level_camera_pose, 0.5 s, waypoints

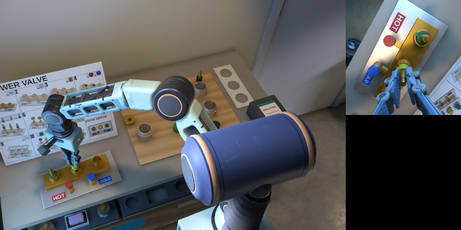R -290 1089 631, 0 100 0, -94 0 35, 12. Base. Camera 1193, 4 79 61, 100 -5 0
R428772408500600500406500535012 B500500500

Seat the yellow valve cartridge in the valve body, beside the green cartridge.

R428773408499600501407499535000
